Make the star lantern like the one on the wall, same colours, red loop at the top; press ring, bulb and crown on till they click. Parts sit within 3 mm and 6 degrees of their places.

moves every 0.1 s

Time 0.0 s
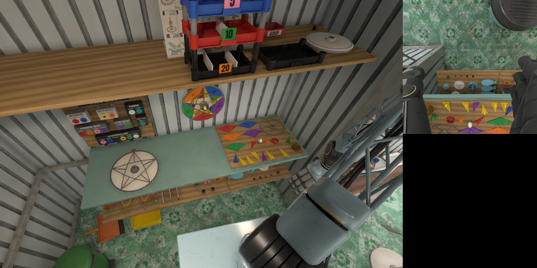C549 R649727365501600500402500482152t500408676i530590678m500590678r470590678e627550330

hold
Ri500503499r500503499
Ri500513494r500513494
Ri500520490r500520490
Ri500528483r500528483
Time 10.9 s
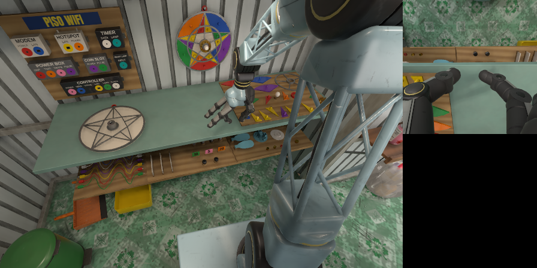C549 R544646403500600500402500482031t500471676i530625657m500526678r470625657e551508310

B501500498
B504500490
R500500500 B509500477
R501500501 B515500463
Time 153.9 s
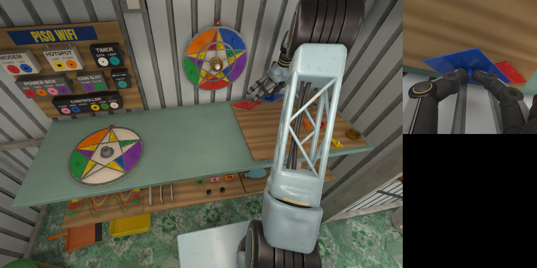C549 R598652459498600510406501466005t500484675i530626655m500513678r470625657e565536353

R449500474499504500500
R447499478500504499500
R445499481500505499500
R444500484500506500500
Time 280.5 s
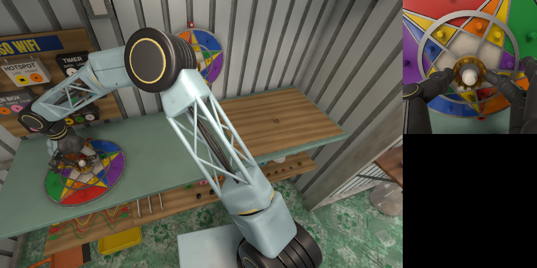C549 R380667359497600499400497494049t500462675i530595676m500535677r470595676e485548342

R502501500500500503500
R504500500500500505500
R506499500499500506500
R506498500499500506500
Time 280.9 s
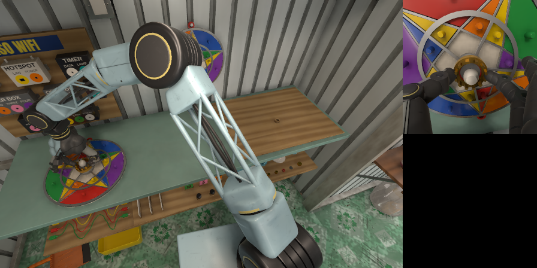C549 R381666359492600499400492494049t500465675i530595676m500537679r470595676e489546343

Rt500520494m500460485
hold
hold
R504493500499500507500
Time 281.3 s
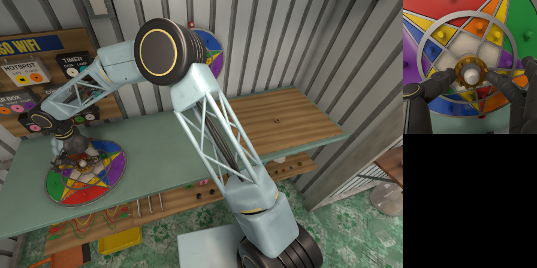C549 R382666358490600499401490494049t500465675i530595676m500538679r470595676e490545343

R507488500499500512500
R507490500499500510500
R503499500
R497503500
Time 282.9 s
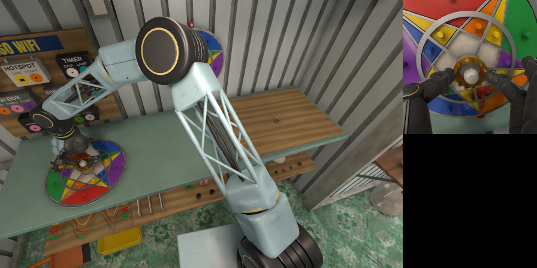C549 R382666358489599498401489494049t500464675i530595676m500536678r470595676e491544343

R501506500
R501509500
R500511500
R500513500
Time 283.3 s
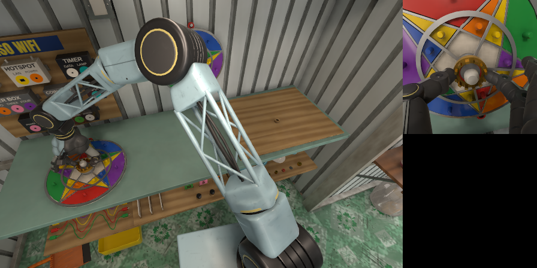C549 R381667359489599499401489494048t500464674i530595676m500536678r470595676e490545344

R501514500
R501514500
hold
hold
R500508500
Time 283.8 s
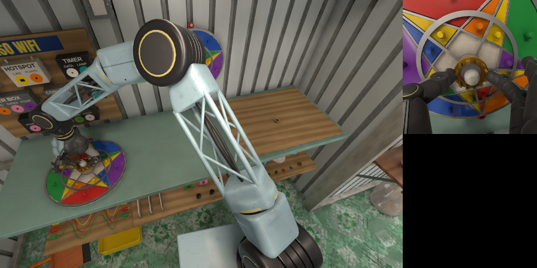C549 R381667359490599499401490494048t500466673i530595676m500538678r470595676e489545343

R500503500
R500500500
R501498500
R501497500
Rt500522495m500461486
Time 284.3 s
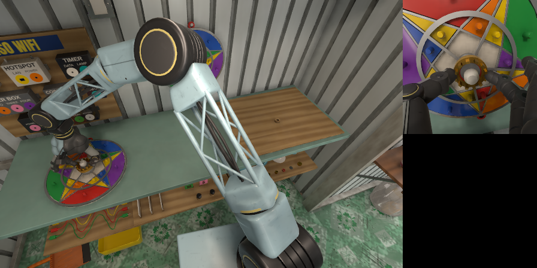C549 R382666358490599498401490494049t500465674i530595676m500537678r470595676e491544343

hold
hold
hold
R500499500
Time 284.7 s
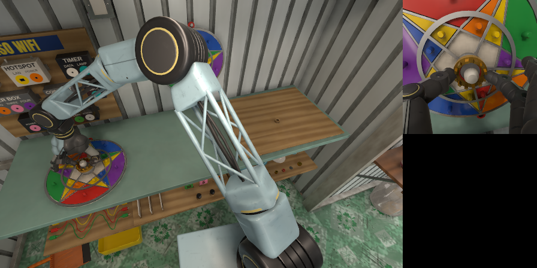C549 R382666358489599498401489494049t500464675i530595676m500536678r470595676e491544343

R500499500
hold
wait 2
R500499500
R500497500
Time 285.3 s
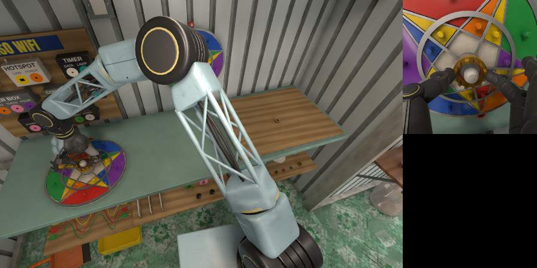C549 R382665358489599498401489494049t500464675i530595676m500536678r470595676e491544343

R500496500
R501496500
R501496500
R501496500
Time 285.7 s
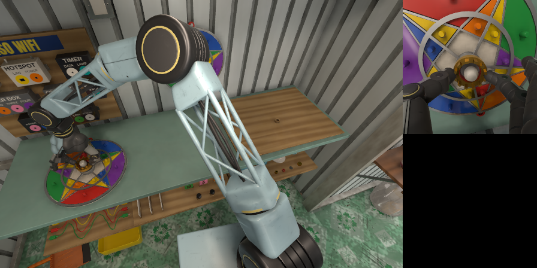C549 R382664358489599498401488494049t500464675i530595676m500536678r470595676e492543343

R501496500499500503500t500523493m500463487e508499504
R503497500499500505500e514496505
R505497501500500506500
R504497499500500506500
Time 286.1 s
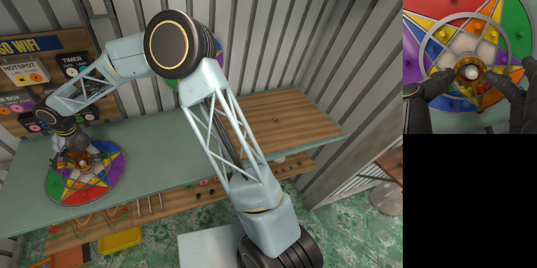C549 R383662359483598498402483494049t500464675i530595676m500536678r470595676e496541344

hold
R501499500499500502500
hold
R501500501500500500500
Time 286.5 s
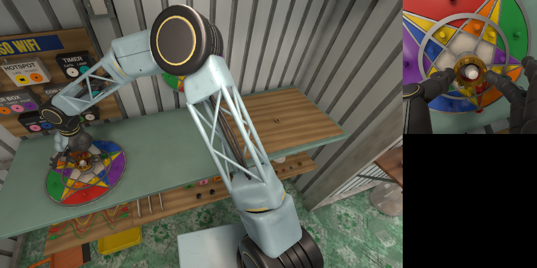C549 R383662358479598497402479494049t500464675i530595676m500536678r470595676e499540344

hold
hold
R500500500
R498503500501499497500
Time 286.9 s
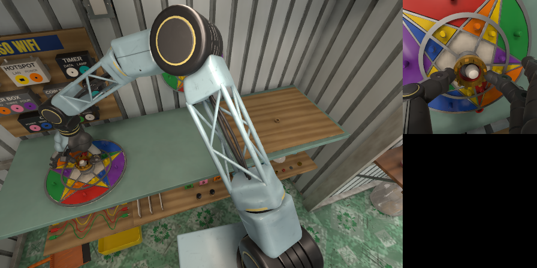C549 R383662359479598497402479494049t500464675i530595676m500536678r470595676e499540344

R497505501501499494500
R498505500500500495500
R500503500
R499502500
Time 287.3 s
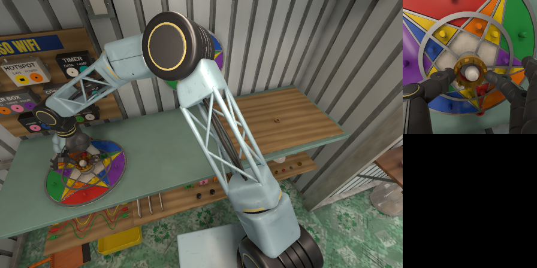C549 R382664359485599498401485493049t500464675i530595676m500536678r470595676e494542344

R497502500501500499500
R497502500501500497500
R498502500500500496500
R498503500500500494500
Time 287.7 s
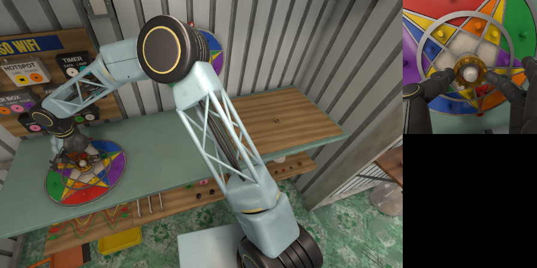C549 R381665359489599498401489493049t500464675i530595676m500536678r470595676e492544344

R499503500501500493500
R499501499
hold
Rt500524492m500464488
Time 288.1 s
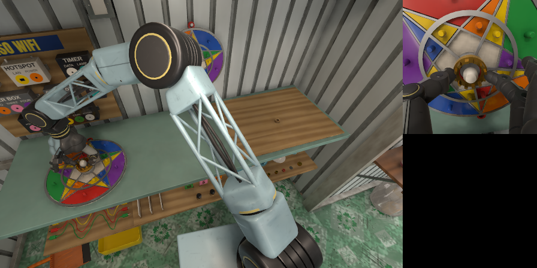C549 R381665359495600499400495493049t500464675i530595676m500536678r470595676e488546343

hold
R500500500
R500502500
R500505500
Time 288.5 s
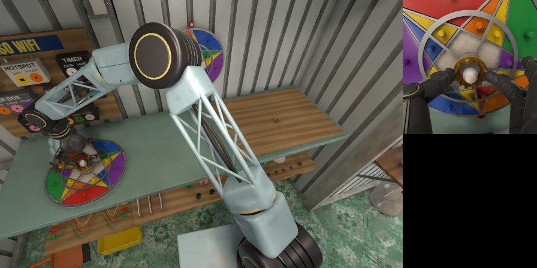C549 R381666359495600499400495493049t500464675i530595676m500536678r470595676e488546343

R500507500
R500510500
R500512500
R500514501t500522494m500462486
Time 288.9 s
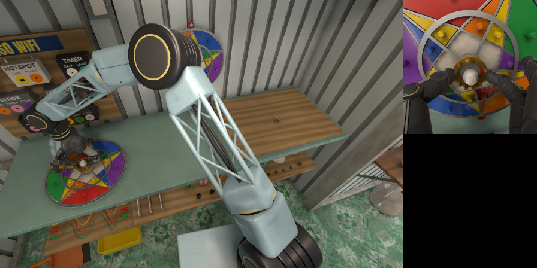C549 R381667359494600499400494493048t500464674i530595676m500536678r470595676e487547343

R500515501
R500515501
hold
hold
R500510501
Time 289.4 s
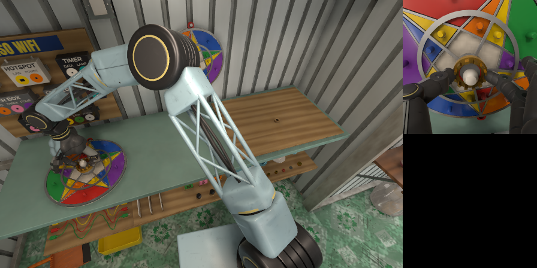C549 R381667359495600500400495493048t500464674i530595676m500536677r470595676e486547343

R500505501
R500501501
R501499501
R501499501
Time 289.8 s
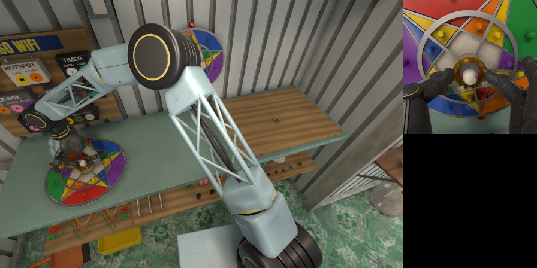C549 R381666358495600499400495493049t500463675i530595676m500535677r470595676e487546342

hold
hold
R501498501
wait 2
Rt500518495m500471491
R500499501t500506499m500490498
Rt500499500m500500501
R501500501m500501500
Rt500499500
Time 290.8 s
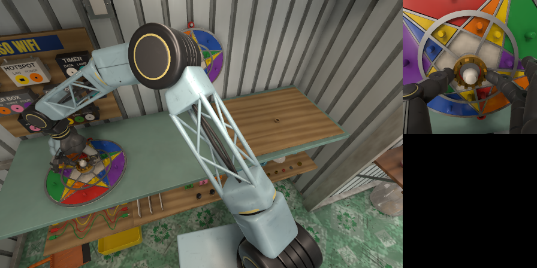C549 R381666359495600499400495493053t500462675i530595676m500538678r470595676e487546342

R500501501m500500499
Rt500497500m500501499
R500500500t500492500i500510495m500506500r500510495
R500498500t500487500i500517491m500510500r500517491
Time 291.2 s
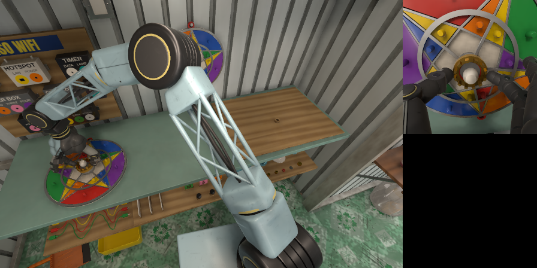C549 R381666359495600499400495493061t500457675i530600674m500542678r470600674e487546342

R500496500t500487500i500521487m500511500r500517490
R500490500t500492500i500518487r500516489
R501483499r500514489
R501471499i500508493m500501500r500511492
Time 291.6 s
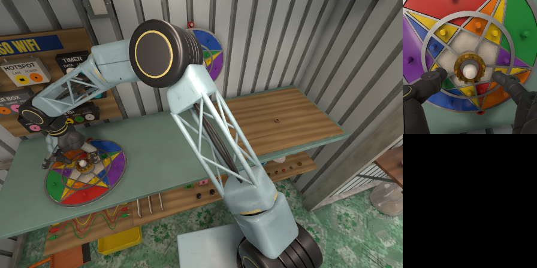C549 R381661358495600499400495493079t500448675i530620661m500550678r470620661e488544342

R500460500i500505496r500507495e510488495
R500454501
R501456501
R500466500
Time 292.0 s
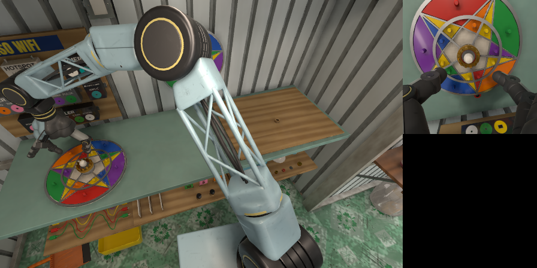C549 R381642359494600499400494493080t500447675i530625657m500550678r470623658e493539338

R500478500r500501498
R500490500
Rr500503497
Rr500503497
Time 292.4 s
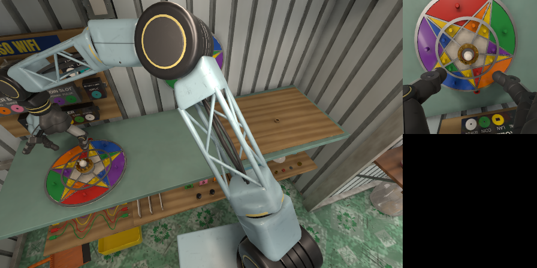C549 R381638359495600499400495493080t500447675i530624657m500550678r470621660e494537337

Rr500503497
R500500500r500503497
Rr500503497
Rr500503497
hold
Rr500503497
Rr500503497
Rr500503497
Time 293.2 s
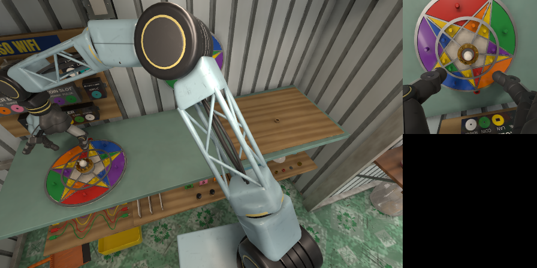C549 R381638359495600499400495493080t500447675i530624657m500550678r470616664e494537337

hold
Rr500505496
Rr500506495
hold
Rr500505496
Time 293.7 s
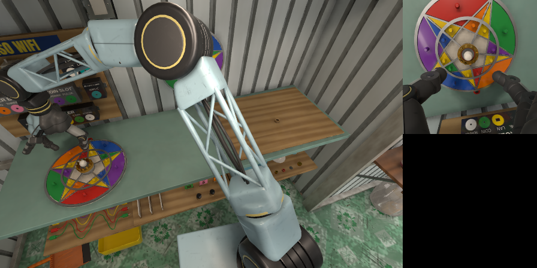C549 R381638359495600499400495493080t500447675i530624657m500550678r470618663e494537337

Rr500505496
Rr500505496
Rr500504496
hold
Rr500503497
Rr500503497
hold
hold
Rr500503497
hold
hold
Rr500503497
hold
Rr500503497
Rr500506494
done
